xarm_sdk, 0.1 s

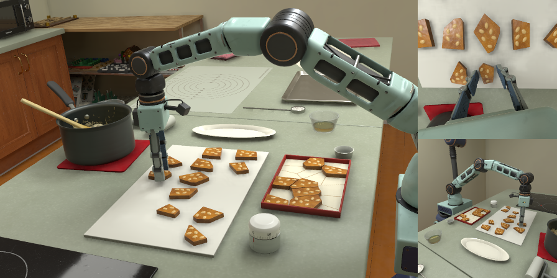R 673 -9 37, 0 0 -100, -29 96 0, 51. Base. Camera 130 945 574, 36 -85 -39, -93 -36 -8
arm.set_servo_cartesian([673.2, -9.0, 36.9, 179.8, 0.1, -162.9])
arm.set_gripper_position(315)
base.move(0.0, 0.0, 0.0)

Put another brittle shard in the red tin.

arm.set_servo_cartesian([673.0, -8.8, 35.1, 179.8, 0.1, -162.9])
arm.set_gripper_position(217)
base.move(0.0, -0.2, 0.0)
